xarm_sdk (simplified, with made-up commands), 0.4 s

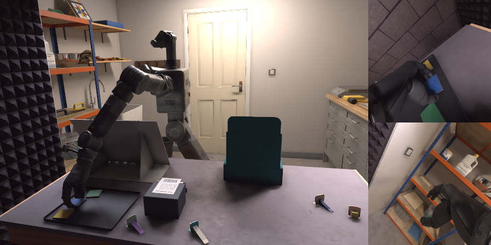R 425 -298 1204, 41 11 -91, 87 24 42, 57, tips 15 10 124, 24 83 126, 7 83 125, -10 40 67, -21 39 59. L 235 782 919, 0 2 -100, -12 -99 -2, 48, tips 15 -13 125, 24 -76 126, 7 -76 125, -10 -40 66, -21 -39 60. Base. Camera -289 1570 1414, 13 -96 -24, -99 -13 -4
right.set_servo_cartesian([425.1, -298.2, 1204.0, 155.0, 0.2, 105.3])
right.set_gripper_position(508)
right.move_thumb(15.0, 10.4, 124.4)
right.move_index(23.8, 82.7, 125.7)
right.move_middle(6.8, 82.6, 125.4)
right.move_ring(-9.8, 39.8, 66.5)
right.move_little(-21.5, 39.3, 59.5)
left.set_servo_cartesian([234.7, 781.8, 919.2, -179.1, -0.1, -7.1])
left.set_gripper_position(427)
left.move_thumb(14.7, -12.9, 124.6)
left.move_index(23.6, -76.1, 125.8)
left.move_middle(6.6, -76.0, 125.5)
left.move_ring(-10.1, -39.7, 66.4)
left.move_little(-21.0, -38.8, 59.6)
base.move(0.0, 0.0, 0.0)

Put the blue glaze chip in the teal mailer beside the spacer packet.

right.set_servo_cartesian([425.1, -298.1, 1204.0, 155.1, 0.2, 105.3])
right.set_gripper_position(510)
right.move_thumb(15.0, 10.2, 124.4)
right.move_index(23.8, 82.9, 125.7)
right.move_middle(6.8, 82.7, 125.4)
right.move_little(-21.0, 39.3, 58.7)
left.set_servo_cartesian([234.8, 782.0, 918.9, -178.9, -0.1, -7.1])
left.set_gripper_position(270)
left.move_thumb(15.8, -28.2, 122.6)
left.move_index(22.8, -68.7, 124.0)
left.move_middle(5.7, -68.6, 123.5)
left.move_ring(-10.1, -40.2, 63.9)
left.move_little(-20.5, -38.8, 56.5)
base.move(0.0, 0.1, 0.0)
